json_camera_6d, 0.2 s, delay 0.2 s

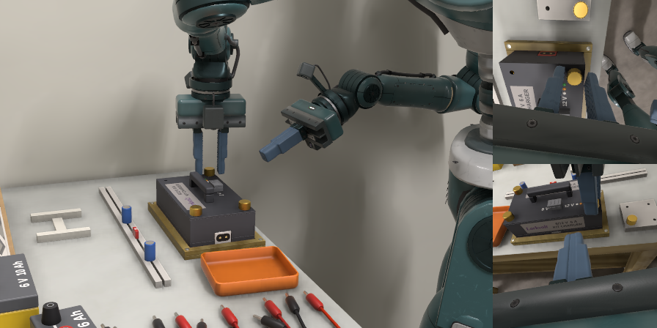R 38 -19 1230, -79 55 -26, -48 -29 83, 0. L -62 4 1223, -3 95 31, 98 -3 18, 26. Base. Camera 451, 3 -95 -30
{"right": {"position": [0.038, -0.019, 1.230], "rotation": [-0.382, -0.782, -0.492, -0.479, -0.288, 0.829], "gripper": 0.000}, "left": {"position": [-0.062, 0.004, 1.223], "rotation": [-0.178, -0.312, 0.933, 0.984, -0.031, 0.177], "gripper": 0.026}, "base": [0.000, 0.000, 0.000]}

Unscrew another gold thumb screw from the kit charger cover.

{"right": {"position": [0.038, -0.019, 1.230], "rotation": [-0.382, -0.782, -0.493, -0.479, -0.288, 0.829], "gripper": 0.000}, "left": {"position": [-0.062, 0.004, 1.223], "rotation": [-0.133, -0.314, 0.940, 0.991, -0.017, 0.134], "gripper": 0.008}, "base": [0.000, 0.000, 0.000]}
